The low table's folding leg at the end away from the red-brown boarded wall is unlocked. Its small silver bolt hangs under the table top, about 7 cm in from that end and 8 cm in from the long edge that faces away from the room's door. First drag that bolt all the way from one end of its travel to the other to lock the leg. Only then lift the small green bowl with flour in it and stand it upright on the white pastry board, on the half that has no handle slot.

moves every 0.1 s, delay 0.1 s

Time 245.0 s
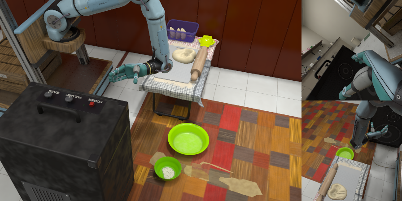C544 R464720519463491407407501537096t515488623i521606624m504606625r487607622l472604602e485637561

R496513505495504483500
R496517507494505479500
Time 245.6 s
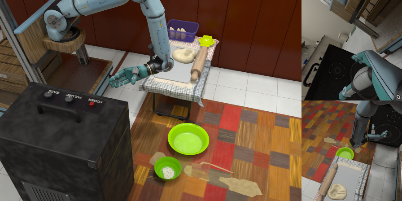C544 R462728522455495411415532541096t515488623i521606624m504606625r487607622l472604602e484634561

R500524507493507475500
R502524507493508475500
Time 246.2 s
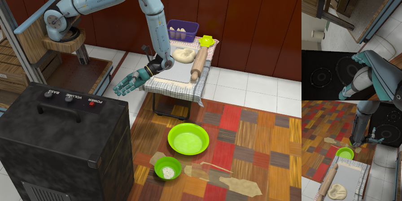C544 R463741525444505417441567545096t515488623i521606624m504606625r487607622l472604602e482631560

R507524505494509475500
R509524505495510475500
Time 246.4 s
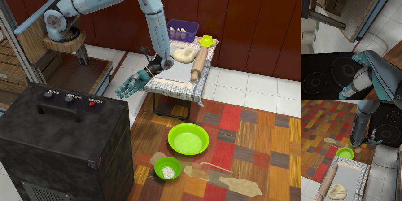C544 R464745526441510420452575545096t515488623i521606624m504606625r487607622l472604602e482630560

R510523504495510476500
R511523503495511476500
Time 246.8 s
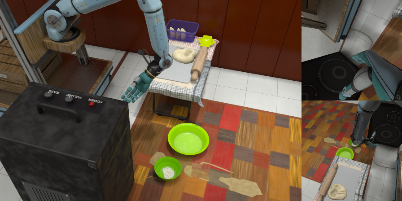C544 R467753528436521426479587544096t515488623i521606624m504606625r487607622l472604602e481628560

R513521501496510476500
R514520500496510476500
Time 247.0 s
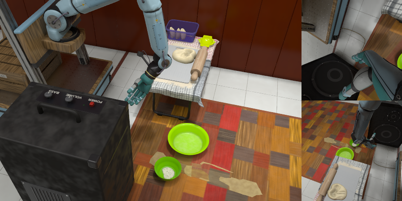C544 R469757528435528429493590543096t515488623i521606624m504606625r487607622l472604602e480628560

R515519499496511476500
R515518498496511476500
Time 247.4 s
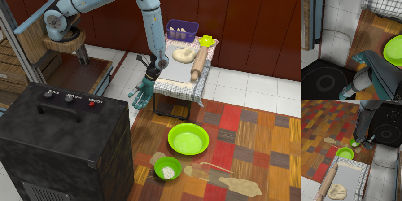C544 R474764528436542435521590537096t515488623i521606624m504606625r487607622l472604602e480626562

R515515494497511476500
R515514493497511476500
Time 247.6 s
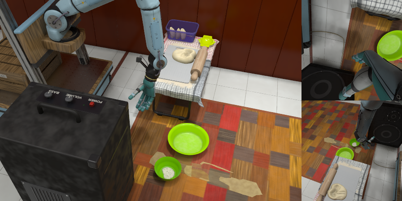C544 R476766527437547438531588535096t515488623i521606624m504606625r487607622l472604602e480626563

R514512492497511476500
R513511491497511476500
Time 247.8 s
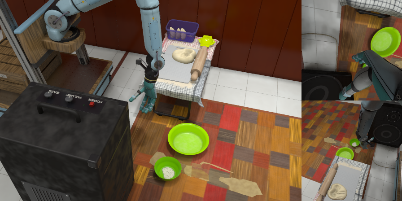C544 R479770526441556441548583530096t515488623i521606624m504606625r487607622l472604602e481627567

R513509490497512475500
R512508489498511475500
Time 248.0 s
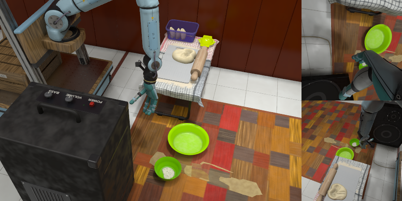C544 R481772525445562444560576526096t515488623i521606624m504606625r487607622l472604602e483628571

R511506487498511475500
R509505486498511476500
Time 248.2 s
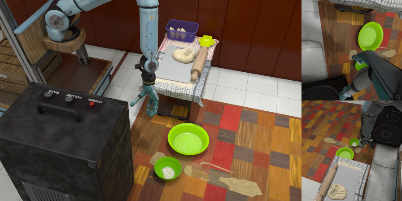C544 R483774523450569447571567521096t515488623i521606624m504606625r487607622l472604602e484630575

R508504486498511476500
R505503486498510476500
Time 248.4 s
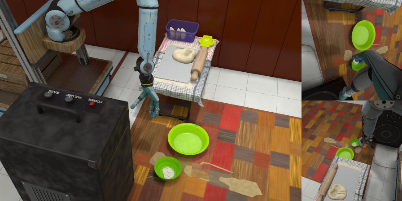C544 R485775521456574449580558515096t515488623i521606624m504606625r487607622l472604602e486632578

R503502486499510475500
R500501486500510475500
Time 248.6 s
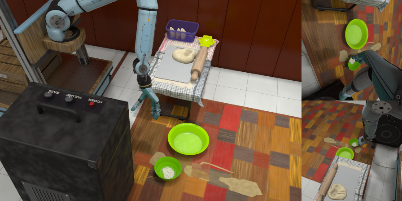C544 R486776519464579451588547510096t515488623i521606624m504606625r487607622l472604602e487635579

R498500486501510475500
R496500489502510476500
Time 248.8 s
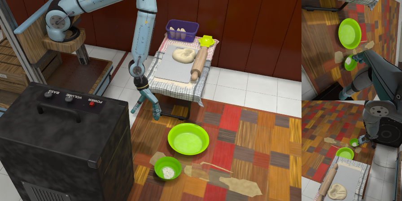C544 R487776517472584453594534505096t515488623i521606624m504606625r487607622l472604602e488638576

R494500491503509476500
R494501494505509476500
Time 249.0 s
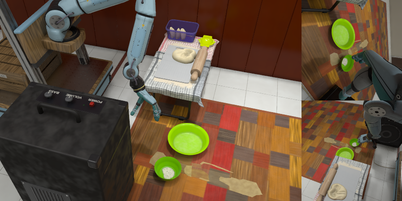C544 R487777515481587455598522500096t515488623i521606624m504606625r487607622l472604602e488640572

R493502498508508476500
R493503501510508477500
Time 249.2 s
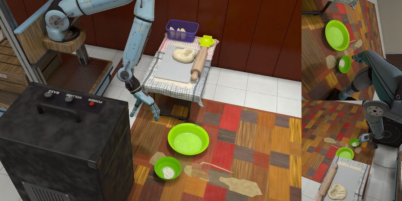C544 R486777515490590458600509496096t515488623i521606624m504606625r487607622l472604602e489642566

R493503504512507477500
R494504507514507479500e494521454
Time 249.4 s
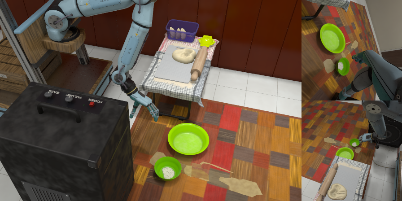C544 R485778515500593464600497492096t515488623i521606624m504606625r487607622l472604602e488645559

R496505510516507480500
R498506512518506481500
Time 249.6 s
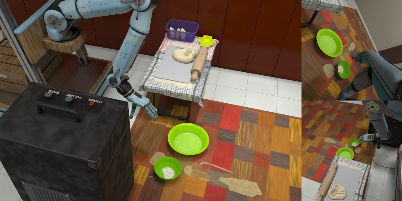C544 R485778516508595469599488489096t515488623i521606624m504606625r487607622l472604602e487647555

R499507512519506482500
R500507513520505482500
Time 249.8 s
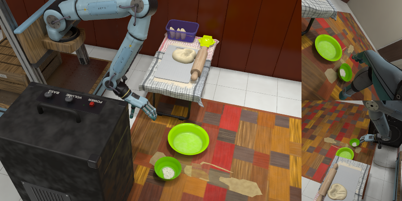C544 R485780519519596479596478483096t515488623i521606624m504606625r487607622l472604602e485652545

R501507513521505483500
R501507514522504484500
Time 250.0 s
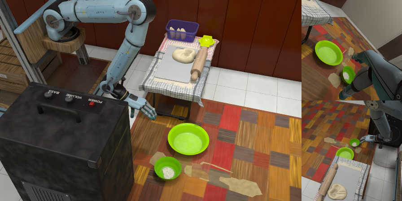C544 R485781521527596489593471477096t515488623i521606624m504606625r487607622l472604602e483655538

R502507514523504485500
R503508513523503486500
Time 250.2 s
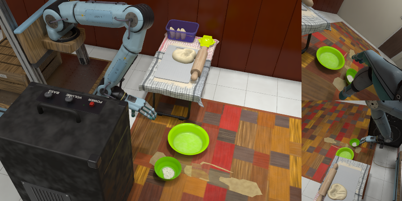C544 R486782523535594499590466471096t515488623i521606624m504606625r487607622l472604602e481659531

R504508513523502487500
R504509513524501488500e485527471
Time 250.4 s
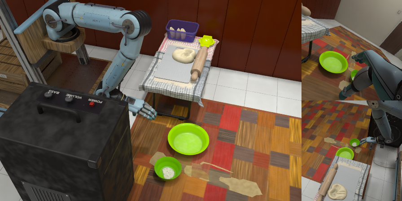C544 R487784526542590510586464465096t515488623i521606624m504606625r487607622l472604602e478663526

R504508512524501489500
R504509512525500490500
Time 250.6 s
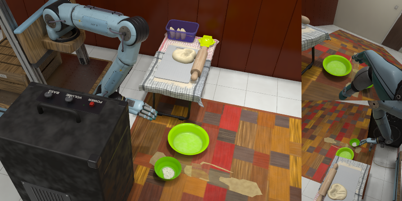C544 R488785528548585521584463460096t515488623i521606624m504606625r487607622l472604602e476667522

R503510512525500491500
R503510511525499491500
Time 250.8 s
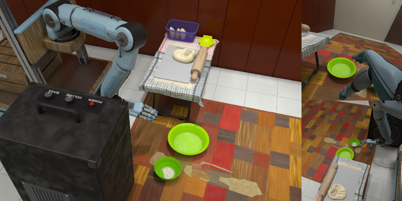C544 R489786531552579532582464455096t515488623i521606624m504606625r487607622l472604602e473671518

R503511511526498492500
R502512510526497493500
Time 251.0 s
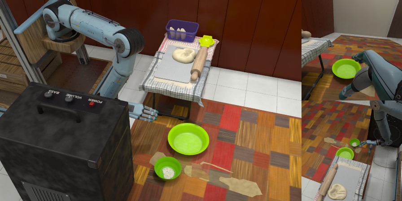C544 R489788533556571543580467451096t515488623i521606624m504606625r487607622l472604602e471676514

R502513509526496495500
R501515509525495496500
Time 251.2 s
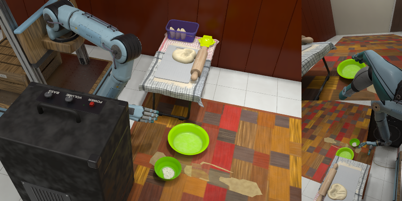C544 R490790535557562553580471448096t515488623i521606624m504606625r487607622l472604602e468681511

R501516508525494497500e489532491
R500517508525493498500
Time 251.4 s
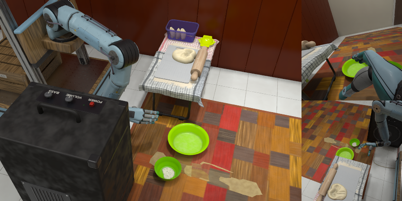C544 R490792537557553563581477446096t515488623i521606624m504606625r487607622l472604602e466685509

R499518508524493500500
R498519507522492501500
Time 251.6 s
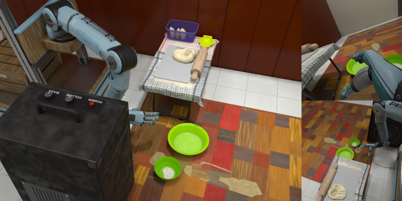C544 R490794538555543572583484447096t515488623i521606624m504606625r487607622l472604602e464691508

R497518505519492502500
R498516503515493503500
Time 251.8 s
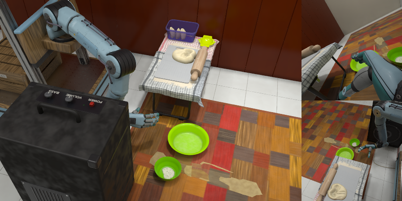C544 R490796540552536577585489448096t515488623i521606624m504606625r487607622l472604602e464693508

R498513502512494503500
R498508502
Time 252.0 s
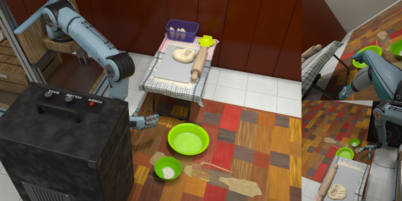C544 R489799540548528583587496452096t515488623i521606624m504606625r487607622l472604602e462698508

R499504501504498501500
hold
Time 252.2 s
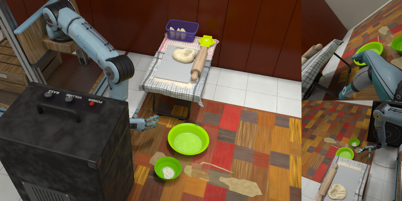C544 R489801541545525586588499453096t515488623i521606624m504606625r487607622l472604602e462700508

hold
hold
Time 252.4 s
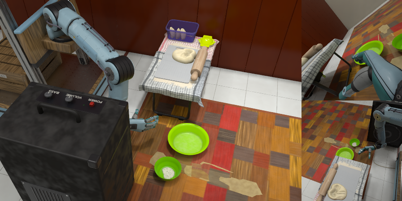C544 R489801541545524586589500454096t515488623i521606624m504606625r487607622l472604602e462700508

hold
hold
hold
R500498501
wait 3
R503500510501499500500
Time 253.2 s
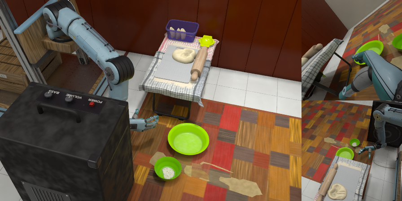C544 R489801541545524586589500454096t515488623i521606624m504606625r487607622l472604602e462700508

R507501521501498499500
R512503536502496499500
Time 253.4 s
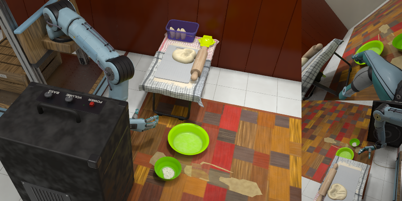C544 R489801542545524586589500454096t515488623i521606624m504606625r487607622l472604602e463700509

R516505547503495498500
R519506556504494498500
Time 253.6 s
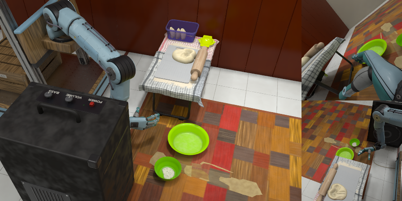C544 R491802548543523587590500456096t515488623i521606624m504606625r487607622l472604602e465702512

R521506561504493498500e521514529
R521505562503494499500e522512531
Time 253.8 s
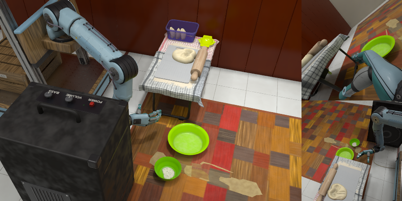C544 R494803557540520589591500459096t515488623i521606624m504606625r487607622l472604602e468704516

R519503561502496499500e521510531
R517501555
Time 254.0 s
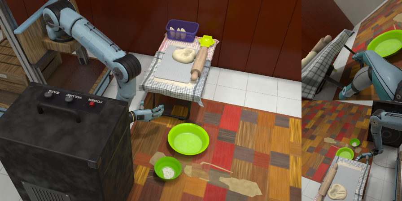C544 R497804567537518591593500462096t515488623i521606624m504606625r487607622l472604602e471706521

R514500549
R512500542500499500500
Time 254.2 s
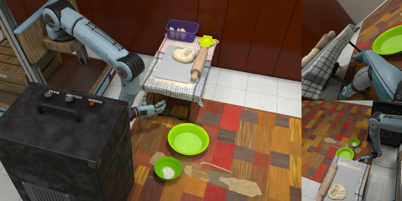C544 R500804575536517591593500463096t515488623i521606624m504606625r487607622l472604602e474707524

R509499535
R503499528
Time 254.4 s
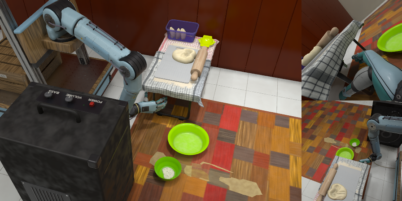C544 R502804582536517592593500463096t515488623i521606624m504606625r487607622l472604602e476708527

R497499522
R491499515
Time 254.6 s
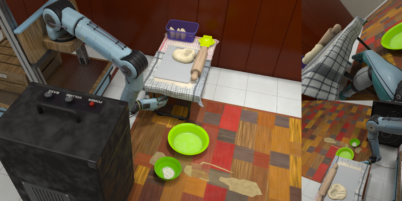C544 R502804586536517592593500464096t515488623i521606624m504606625r487607622l472604602e476708529

R487499511
R485499507
